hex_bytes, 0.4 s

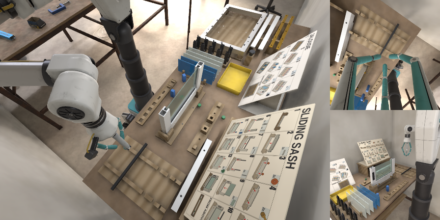R -196 538 182, 0 100 1, -82 0 57, 28, tips 0 -21 200, 18 10 200, -18 10 199. Base. Camera 1590, -6 86 51, 100 7 0

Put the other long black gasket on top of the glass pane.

927828BB17F980281CD6B800800800800800800800800800800800800
